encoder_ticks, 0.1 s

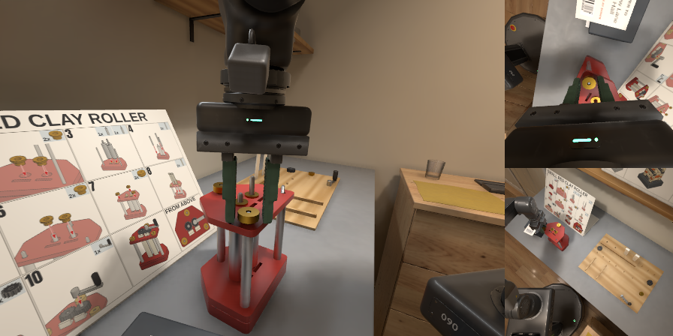R joints 3 27 88 0 65 -84, 512 -91 168, 0 0 -100, 99 -16 0, 32. Torso joints 424. Base. Camera 561 150 291, -20 -94 -28, -98 19 4
2086,2354,3052,2048,2783,1092,32,424,0,0,2048

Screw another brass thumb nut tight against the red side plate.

2085,2354,3052,2048,2784,912,0,424,0,0,2048
